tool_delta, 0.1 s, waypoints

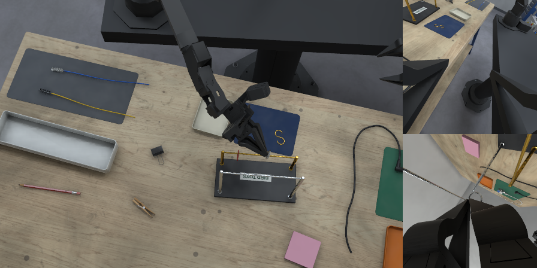R 131 1142 366, 66 34 -67, 28 72 64, 1. L 472 1223 629, -86 52 2, 0 -3 100, 66. Camera 1346, -2 94 34, 100 2 0

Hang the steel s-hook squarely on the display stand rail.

R507496506502499484499 L500500500
